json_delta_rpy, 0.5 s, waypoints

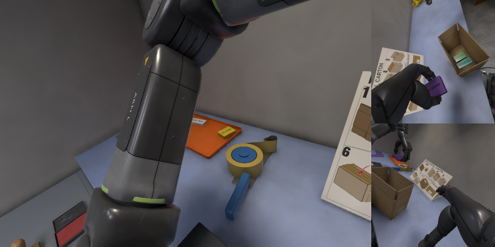R 385 -403 1038, 0 42 -91, 61 72 33, 96, tips 14 -27 114, 21 121 114, 4 121 116, -13 122 112, -28 116 93. L 327 4 1059, -18 22 -96, -67 69 29, 44, tips 15 -18 124, 24 -76 125, 7 -77 125, -10 -43 56, -22 -42 51. Base. Head 64 24. Camera 156 81 1236, 29 82 -49, 88 -43 -21

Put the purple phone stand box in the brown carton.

{"right": {"position": {"x": 0.0, "y": 0.1, "z": -0.1}, "thumb": {"thumb_x": 1.2, "thumb_y": -0.3, "thumb_z": -0.4}, "index": {"index_x": 0.0, "index_y": -0.2, "index_z": 0.1}, "middle": {"middle_x": 0.1, "middle_y": 0.0, "middle_z": 0.0}, "ring": {"ring_x": 0.1, "ring_y": -0.7, "ring_z": -0.3}, "little": {"little_x": -0.9, "little_y": 1.6, "little_z": -2.0}}, "left": {"position": {"x": -51.6, "y": -132.4, "z": 0.3}, "rotation": {"roll": 0.9, "pitch": 2.9, "yaw": -7.3}, "grip": 0.30, "thumb": {"thumb_x": 2.6, "thumb_y": -28.6, "thumb_z": -7.5}, "index": {"index_x": -1.5, "index_y": 15.0, "index_z": -3.0}, "middle": {"middle_x": -0.7, "middle_y": 14.0, "middle_z": -4.0}, "ring": {"ring_x": -0.1, "ring_y": -0.3, "ring_z": -0.2}, "little": {"little_x": 0.5, "little_y": 0.4, "little_z": 0.9}}}
